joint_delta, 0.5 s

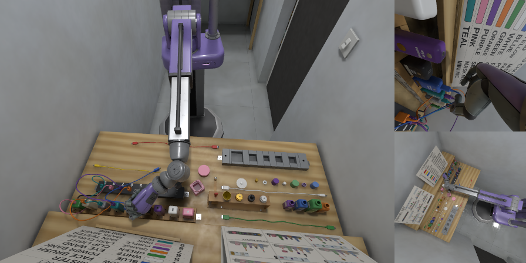R joints 5 79 256 -73 -59 20, 836 -257 155, -23 -86 -46, 96 -28 4, 9, tips 18 28 104, 18 68 105, 6 36 87, -8 31 78, -18 32 70. Torso joints 692. Base. Camera 1032 -8 891, -55 4 -83, 9 100 -2

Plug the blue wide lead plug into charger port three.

R534548412809573327499t500499500i500500500m500500500r500500500l500500501 B500500500
